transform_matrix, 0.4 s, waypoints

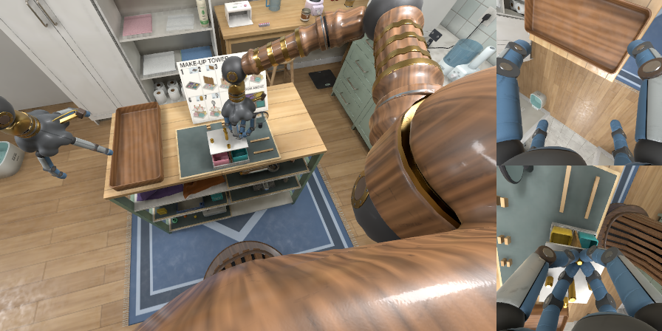R 580 -216 1018, -13 1 -99, -76 65 10, 7, tips 0 -13 177, 14 0 178, 1 14 178, -14 2 178. L 665 352 1161, 40 3 -91, -52 -81 -26, 195, tips 0 110 179, 110 0 179, 0 -110 179, -110 0 179. Camera 63 -25 1728, 44 -19 -88, -40 -91 -1
right matrix: -0.641 -0.757 -0.127 0.580 -0.764 0.645 0.007 -0.216 0.077 0.102 -0.992 1.018; gripper: 0.007; thumb: 0.000 -0.013 0.177; index: 0.014 0.000 0.178; middle: 0.001 0.014 0.178; ring: -0.014 0.002 0.178
left matrix: 0.753 -0.519 0.405 0.665 -0.579 -0.815 0.031 0.352 0.314 -0.258 -0.914 1.161; gripper: 0.195; thumb: 0.000 0.110 0.179; index: 0.110 0.000 0.179; middle: 0.000 -0.110 0.179; ring: -0.110 0.000 0.179

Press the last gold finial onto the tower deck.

right matrix: -0.641 -0.757 -0.129 0.580 -0.764 0.645 0.007 -0.216 0.078 0.103 -0.992 1.018; gripper: 0.011; thumb: 0.000 -0.015 0.177; index: 0.016 0.000 0.178; middle: 0.001 0.016 0.178; ring: -0.016 0.002 0.178
left matrix: 0.753 -0.519 0.405 0.664 -0.579 -0.815 0.031 0.352 0.314 -0.258 -0.914 1.161
